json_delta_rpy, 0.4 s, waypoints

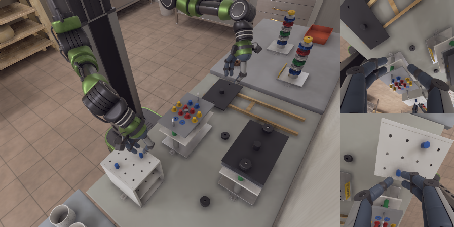R 573 -365 198, 0 1 -100, -94 -35 0, 16, tips 0 -17 146, 12 16 147, -12 16 147. L 667 84 254, -9 -20 -98, 81 -58 4, 43, tips 0 31 145, 12 -29 147, -12 -29 146. Base. Camera 952 -577 800, -49 48 -73, 77 64 -9

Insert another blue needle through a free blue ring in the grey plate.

{"right": {"position": {"x": 0.1, "y": -2.9, "z": -29.0}, "rotation": {"roll": -0.2, "pitch": -0.3, "yaw": -0.9}, "grip": 0.12, "thumb": {"thumb_x": 0.0, "thumb_y": 0.1, "thumb_z": 0.1}, "index": {"index_x": 0.0, "index_y": 0.1, "index_z": 0.0}, "middle": {"middle_x": 0.0, "middle_y": 0.1, "middle_z": 0.0}}, "left": {"position": {"x": -0.1, "y": 0.3, "z": 0.0}, "grip": 0.35, "thumb": {"thumb_x": 0.0, "thumb_y": 0.2, "thumb_z": 0.0}, "index": {"index_x": 0.0, "index_y": -0.4, "index_z": 0.1}, "middle": {"middle_x": 0.0, "middle_y": 0.5, "middle_z": 0.1}}, "base": {"forward": 0.1, "left": 0.0, "turn_left": 0.0}}
